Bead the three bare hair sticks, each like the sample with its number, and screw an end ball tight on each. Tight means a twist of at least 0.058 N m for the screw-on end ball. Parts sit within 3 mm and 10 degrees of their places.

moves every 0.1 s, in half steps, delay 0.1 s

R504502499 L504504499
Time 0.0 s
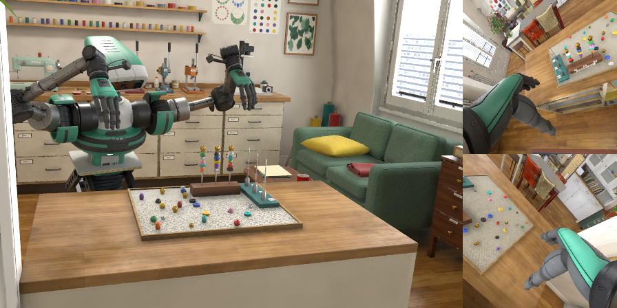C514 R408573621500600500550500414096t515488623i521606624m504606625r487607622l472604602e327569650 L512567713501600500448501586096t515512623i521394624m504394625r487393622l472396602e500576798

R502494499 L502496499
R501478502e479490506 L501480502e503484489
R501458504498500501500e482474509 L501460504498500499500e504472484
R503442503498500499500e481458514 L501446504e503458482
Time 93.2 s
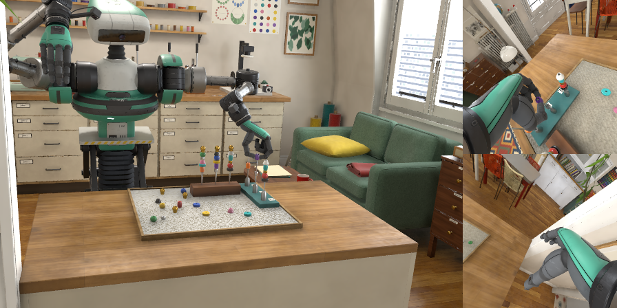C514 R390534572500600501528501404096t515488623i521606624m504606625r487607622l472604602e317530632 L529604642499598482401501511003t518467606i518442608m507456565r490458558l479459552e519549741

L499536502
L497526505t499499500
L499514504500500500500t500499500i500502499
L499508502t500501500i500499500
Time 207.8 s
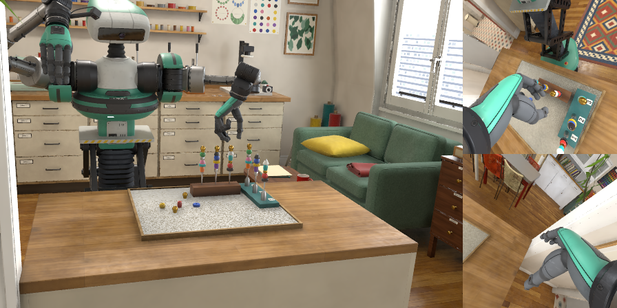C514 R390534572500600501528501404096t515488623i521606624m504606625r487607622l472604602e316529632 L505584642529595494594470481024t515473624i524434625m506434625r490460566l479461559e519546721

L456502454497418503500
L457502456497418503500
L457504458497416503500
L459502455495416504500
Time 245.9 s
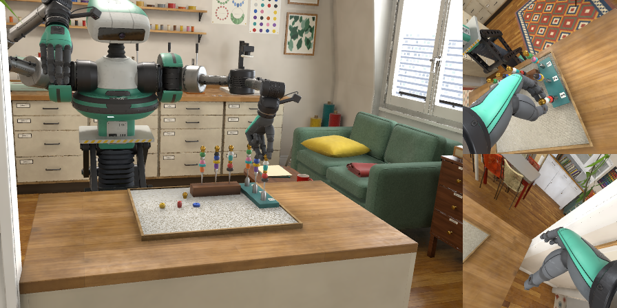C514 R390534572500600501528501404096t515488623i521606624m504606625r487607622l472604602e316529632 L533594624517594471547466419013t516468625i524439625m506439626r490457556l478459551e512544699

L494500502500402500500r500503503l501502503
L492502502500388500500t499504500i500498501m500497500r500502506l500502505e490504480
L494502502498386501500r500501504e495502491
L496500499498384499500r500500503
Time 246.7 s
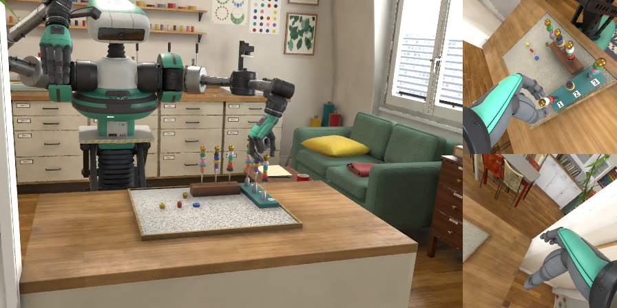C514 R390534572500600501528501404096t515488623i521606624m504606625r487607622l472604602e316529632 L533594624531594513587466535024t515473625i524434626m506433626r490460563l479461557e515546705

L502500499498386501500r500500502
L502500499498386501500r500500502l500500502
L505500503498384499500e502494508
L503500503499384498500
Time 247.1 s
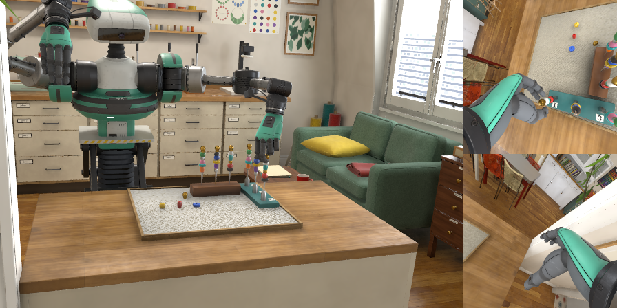C514 R390534572500600501528501404096t515488623i521606624m504606625r487607622l472604602e316529632 L533594623513594532536466587024t515473625i524434626m506433626r490460565l478461559e517545712

L503500503500386500500
L503502503500386500500
L504502505498384501500e496496478
L504500507498384499500
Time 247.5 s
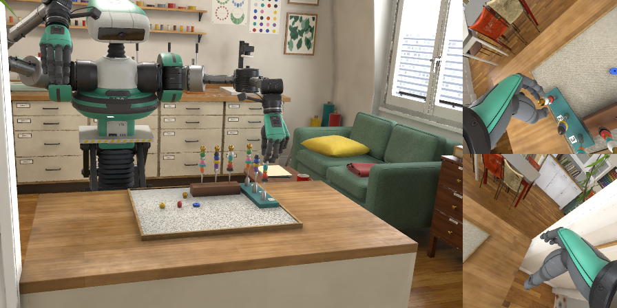C514 R390534572500600501528501404096t515488623i521606624m504606625r487607622l472604602e316528632 L534594623487594532463465586024t515473625i524434626m506433626r490460566l479461560e518544717

L502500508500384500500
L500500508500386500500e489492453
L500502508500386500500e487490445
L500500508500386500500
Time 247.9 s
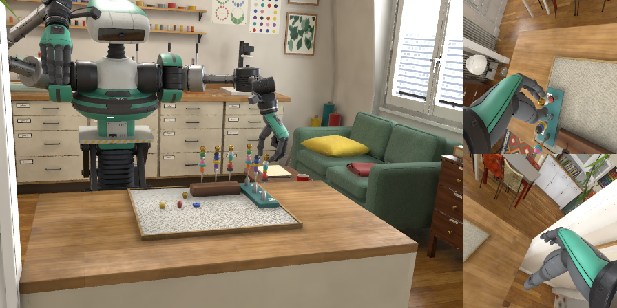C514 R390534572500600501528501404096t515488623i521606624m504606625r487607622l472604602e316529632 L534594624468594512412466533024t515473625i524434626m506433626r490460566l479461560e518543716

L498502509502384499500
L496502509502384499500
L494502510501388502500t500496500i500505500m500503500
L494500508501410502500t500494500i500507500m500506500e478496444
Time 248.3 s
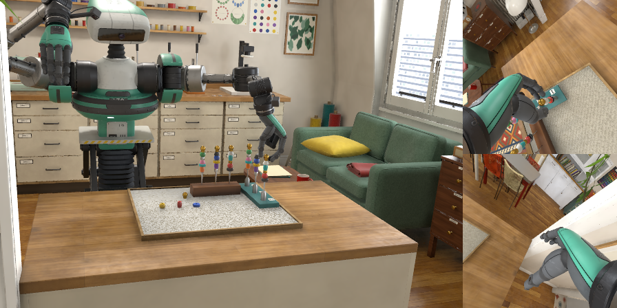C514 R390534572500600501528501404096t515488623i521606624m504606625r487607622l472604602e316529632 L534594624470594485415466460024t515473625i524434626m506433626r490460566l479461560e517542710

L496502507500436500500i500507500e482500449
L497500505500468500500t500495500i500507500m500506500
Lt500495500i500503499m500501499
L497500503500504500500t500498499i499503499m500501499
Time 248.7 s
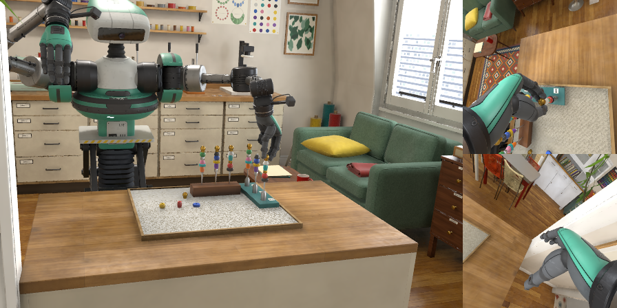C514 R390534572500600501528501404096t515488623i521606624m504606625r487607622l472604602e316529632 L534594624480594473443466425013t515468625i524441626m506439626r490460566l479461560e515542705

L497500503500506500500t501494498i499505498m500503498r500500499l500500499
L499500504500506500500t501491497i498507498m500506498r500500497l501500497
L499500504500508500500t501490497i498508497
L499500502500524500500t501489497m500506498r500500497
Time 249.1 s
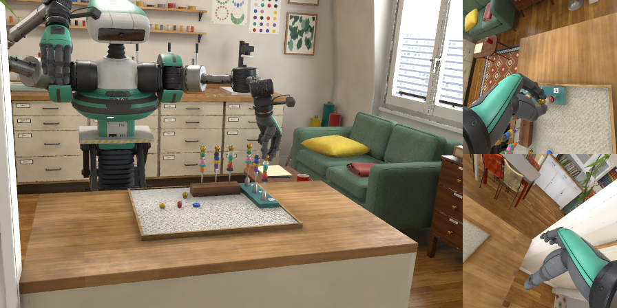C514 R390534572500600501528501404096t515488623i521606624m504606625r487607622l472604602e316529632 L534594624479594473442466426010t515466624i524442626m506440625r490460565l479461559e515542705

L499500502500546500500r500500497l501500497
L500498500500576500500
L499498498500600500500r500500497e501498502
L499500498498614501500i499508498r500500497l500500498
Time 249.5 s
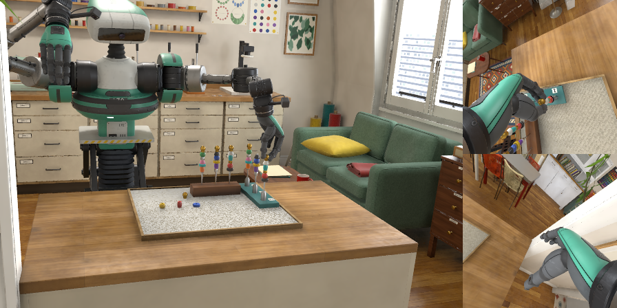C514 R390534572500600501528501404096t515488623i521606624m504606625r487607622l472604602e316529632 L534594624472594481422466447009t515466624i524442626m507441625r490460561l479461555e516543708

L499500498498618501500t501488496l500500498
L497500497500618500500t501486495i498509497m499507497r500499498e501504502
L495498497500618500500r500499498l500499498
L495498497500618500500
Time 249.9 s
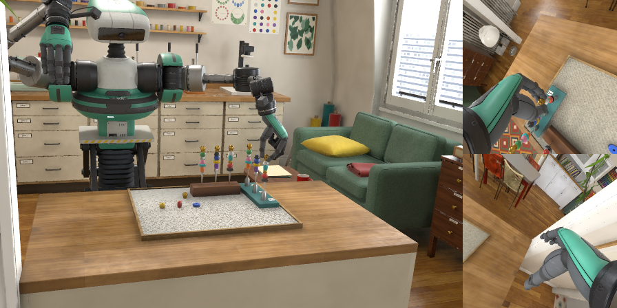C514 R390534572500600501528501404096t515488623i521606624m504606625r487607622l472604602e316529632 L534594624466594507408466519008t515465624i524443626m506441625r491460558l479461553e518543714

L494498500498618501500i498509497r499499499
L492498500498618501500e496502476
L492498502498616501500r499498499l500499499e493500469
L492498502498618501500e491502461
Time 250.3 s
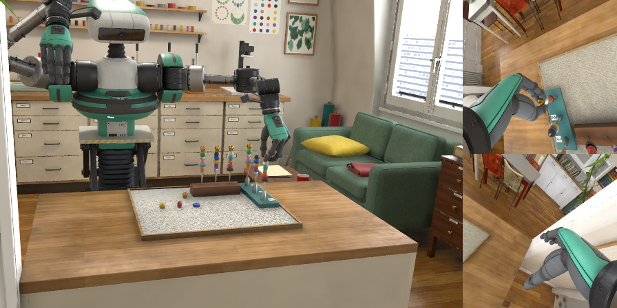C514 R390534572500600501528501404096t515488623i521606624m504606625r487607622l472604602e316529632 L534594624482594530452465580008t515465624i524443626m506441625r490459557l479460552e518544717

L490498503498618501500e489506451
L491498505498618501500e487508444
L491498505500618500500e481506439
L491500507500618500500e479506431
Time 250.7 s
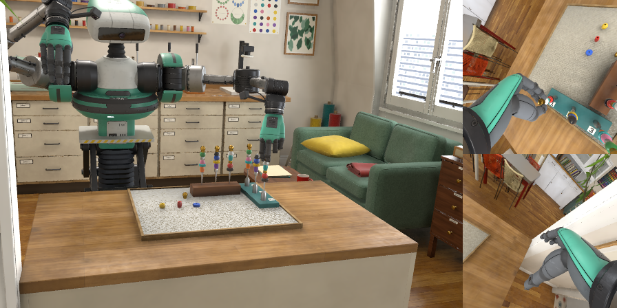C514 R390534572500600500528500404096t515488623i521606624m504606625r487607622l472604602e316528632 L533594624509594533526466590009t515466624i524443626m506441625r490457556l478459551e518544714

L492498508500618500500e477504430
L492498510500618500500e475504426
L492498510500618500500e474502426
L495498512502620499500e470500427
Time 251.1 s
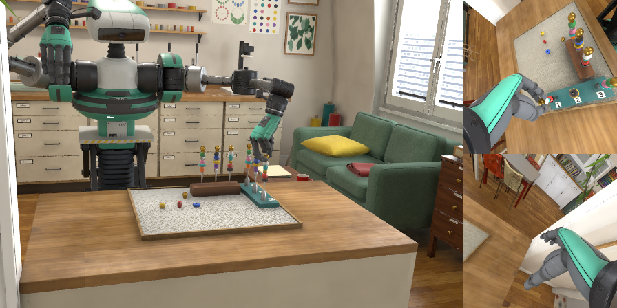C514 R390534572500600501528501404096t515488623i521606624m504606625r487607622l472604602e316529632 L533594624531594515583466543008t516466624i524443626m506442625r490457556l478459551e516545706

L495498512502616499500t499485495l500499500e471498431
L496498509502594501500
L496498509502570499500
L496498509502562499500
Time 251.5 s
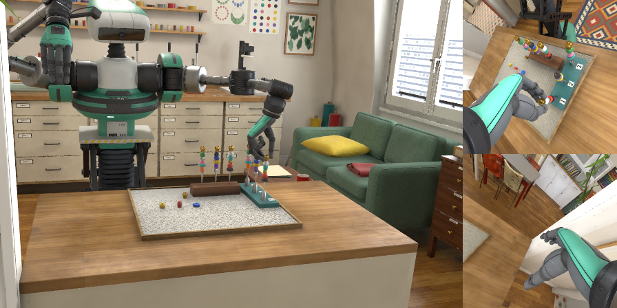C514 R390534572500600501528501404096t515488623i521606624m504606625r487607622l472604602e316529632 L533594624532594489590466474008t517466624i524442626m506442625r490457556l478458551e513545700

L496498509502566499500t496486495i498510496
L496498509502568499500
L496498509501566498500
L496498509501558498500
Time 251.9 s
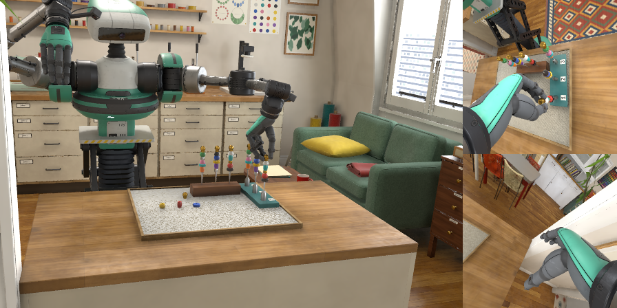C514 R390534572500600501528501404096t515488623i521606624m504606625r487607622l472604602e316529632 L534594624525594476570466437008t518465624i524442626m505442625r490457556l478458551e512545699

L498498509502550499500e483494469
L498498509502538499500t494487495m501504498
L496498507502526499500
L496498507502514499500
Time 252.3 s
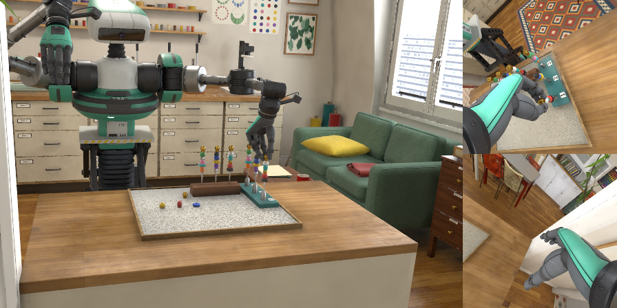C514 R390534572500600501528501404096t515488623i521606624m504606625r487607622l472604602e316529632 L534594624515594469544466417007t518464624i524442626m505442625r490457556l478458551e512544699

Lt492487496m500505498
hold
hold
hold
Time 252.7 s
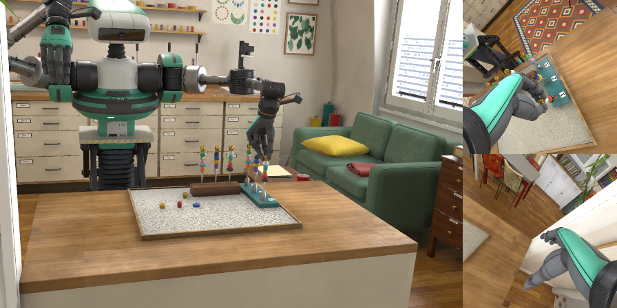C514 R390534572500600501528501404096t515488623i521606624m504606625r487607622l472604602e316529632 L534594624513594469539466414008t516465624i524443626m506442625r490457556l478458551e512543699

L494498508499496498500t497493498i499505499m500503499
L494498508499494498500t501500500i500501500m500501500
Lt501501500i500499500m500499500
L495498505502496499500t500501500i500498500m500498500
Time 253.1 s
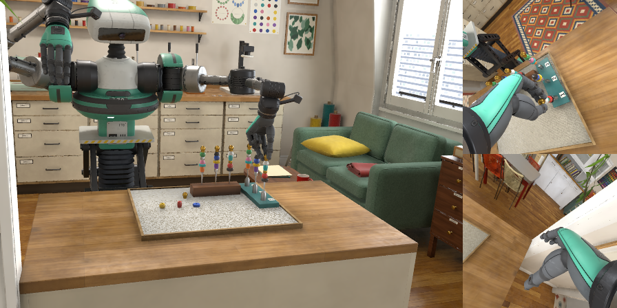C514 R390534572500600501528501404096t515488623i521606624m504606625r487607622l472604602e316529632 L534594624514594469541466415009t516466625i524442626m506441626r490457556l478458551e513544699

Lt499502499i500498499m500498499
Lt499502499i499497499m500497499
Lt499507500i500492499m500494500r500500503l501502503
Lt499506500i499491499r500501504l500501503
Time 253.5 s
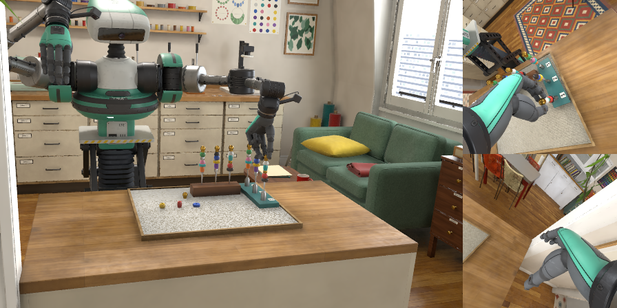C514 R390534572500600501528501404096t515488623i521606624m504606625r487607622l472604602e316529632 L533594624515594470542466416014t516468624i524439626m506439625r490457556l478458551e512543698

Lt499504500i500495500r500502507l501503504
Lt499500500i499500500m501500500l501501505
L495494505t500499500i500502501r500500504l500500503
L493482506i500502500r500500502l500500503
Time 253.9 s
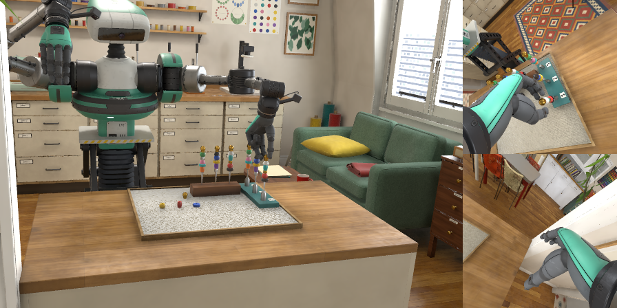C514 R390534572500600501528501404096t515488623i521606624m504606625r487607622l472604602e316529632 L533594624515594470542466416026t515473624i524432625m506433626r490459562l479461555e512543698

L477470508500496500500r500500502
L455466510502494501500
L428474511503490503500l501500501
L404488512505486505500r500501501l501500501
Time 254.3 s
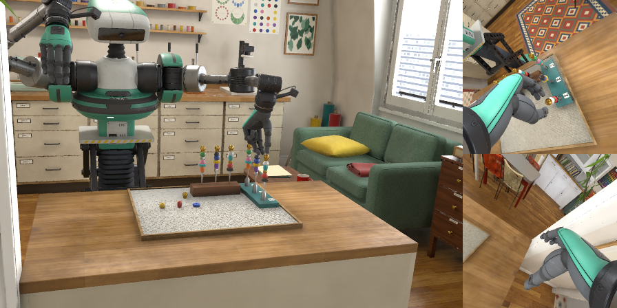C514 R390534572500600501528501404096t515488623i521606624m504606625r487607622l472604602e316529632 L529589625516594471544467416023t515473624i524434625m507434625r490459565l478461558e513542700

L390498514507484504500e490502480
L384502515508484506500l500500501e489502474
L382502516508482506500e487500477
L382502516508482506500
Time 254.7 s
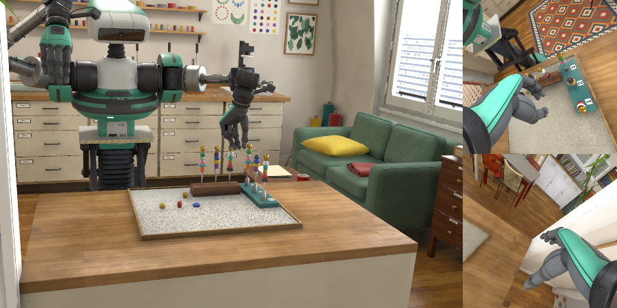C514 R390534572500600501528501404096t515488623i521606624m504606625r487607622l472604602e316529632 L509587627516596476553471420023t515473624i524434625m507434625r490460566l479461559e513542701

L382508516506482507500
L382518516507482509500
L388540514507484509500
L399566511506486507500e481526462
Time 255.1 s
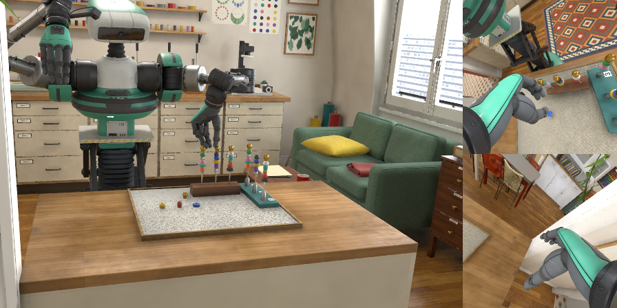C514 R390534572500600501528501404096t515488623i521606624m504606625r487607622l472604602e316528632 L486588630516597483563477426023t515473624i524434625m507434625r490460566l478461560e513543699

L422592509504488505500e482532465
L448608508502492506500e484540471
L472612506e485544475
L489608505e482544474
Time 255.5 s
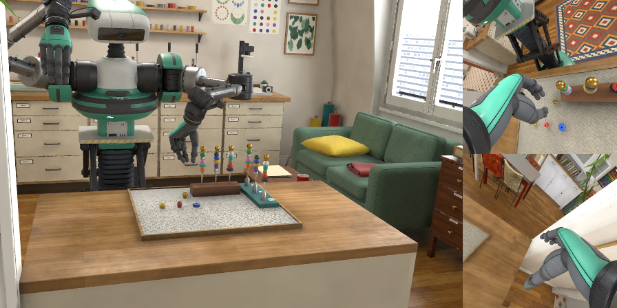C514 R389534572500600501528501404096t515488623i521606624m504606625r487607622l472604602e316529632 L470604631514598487570481431023t515473624i524434625m507434625r490460566l478461560e511549696

L497586503e483536478
L499556502
L499532504
L499514504
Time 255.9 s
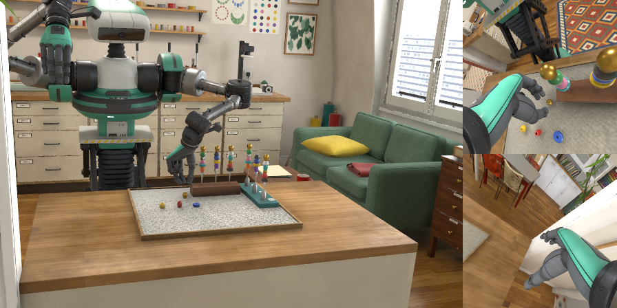C514 R390534572500600501528501404096t515488623i521606624m504606625r487607622l472604602e316528632 L469622631513598487570482431023t515473624i524434625m507434625r490460566l478461560e510555694

hold
L501502502500498500500
hold
hold
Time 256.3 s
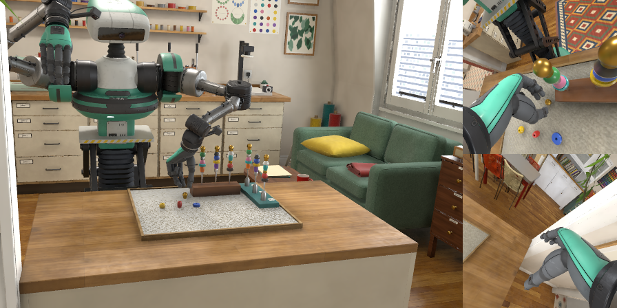C514 R390534572500600501528501404096t515488623i521606624m504606625r487607622l472604602e316529632 L469624631512598487570482431023t515473624i524434625m507434625r490460566l478461560e510556694

hold
L499500504e488498478
Le490482478
Le489472476
Le487472475
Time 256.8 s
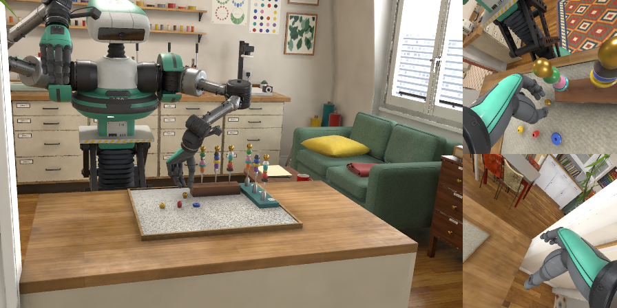C514 R390534572500600501528501404096t515488623i521606624m504606625r487607622l472604602e316529632 L469624631513598487571482432023t515473624i524434625m507434625r490460566l478461560e510554694

hold
hold
hold
hold
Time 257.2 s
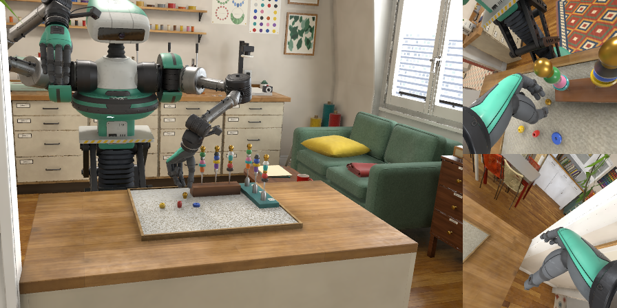C514 R390534572500600501528501404096t515488623i521606624m504606625r487607622l472604602e316529632 L469624631513598487571482431023t515473624i524434625m507434625r490460566l478461560e509550693

L499514504
L500528506
L500536506502502499500
L501534504t500498500i500502500m500503500
